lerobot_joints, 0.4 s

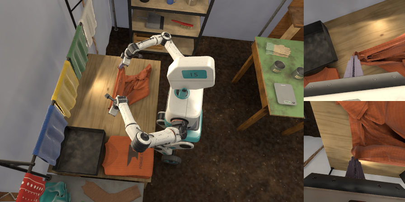R joints 97 53 -80 104 79 -88 45, 555 -256 980, 43 2 -90, -8 100 -2, 3. L joints 134 33 -124 106 -75 59 57, 523 131 980, 38 -9 -92, -15 -99 4, 3. Torso joints 282. Base. Camera 203 672 2304, 3 -46 -89, -98 -18 6
{"right_j1.pos": 97.2, "right_j2.pos": 53.0, "right_j3.pos": -79.6, "right_j4.pos": 103.5, "right_j5.pos": 79.0, "right_j6.pos": -87.6, "right_j7.pos": 45.4, "right_grip.pos": 2, "left_j1.pos": 133.5, "left_j2.pos": 32.5, "left_j3.pos": -124.4, "left_j4.pos": 105.9, "left_j5.pos": -75.2, "left_j6.pos": 59.2, "left_j7.pos": 56.7, "left_grip.pos": 2, "t1.pos": 281.8, "forward.pos": 0.0, "left.pos": 0.0, "turn_left.pos": 0.0}

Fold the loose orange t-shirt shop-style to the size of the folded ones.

{"right_j1.pos": 100.3, "right_j2.pos": 56.4, "right_j3.pos": -76.1, "right_j4.pos": 114.7, "right_j5.pos": 83.6, "right_j6.pos": -94.5, "right_j7.pos": 54.5, "right_grip.pos": 2, "left_j1.pos": 140.3, "left_j2.pos": 37.3, "left_j3.pos": -123.0, "left_j4.pos": 115.2, "left_j5.pos": -74.3, "left_j6.pos": 62.5, "left_j7.pos": 62.0, "left_grip.pos": 0, "t1.pos": 281.8, "forward.pos": -0.3, "left.pos": 0.0, "turn_left.pos": 0.0}
